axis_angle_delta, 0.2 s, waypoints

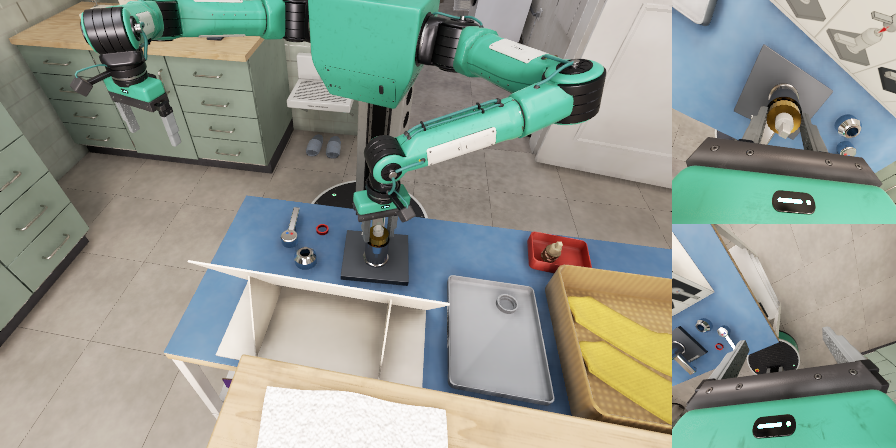R 699 -240 301, 0 0 -100, 0 -100 0, 110. L 594 252 107, 1 1 -100, 65 -76 0, 47. Camera 1162 432 759, -61 -31 -72, -44 90 -1

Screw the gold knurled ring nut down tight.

right position: 0.0 0.0 0.0; rotation: 0.30 -0.95 0.07 0.1
left position: -0.1 0.0 0.1; rotation: 0.01 0.02 -1.00 26.5; gripper: 3.3
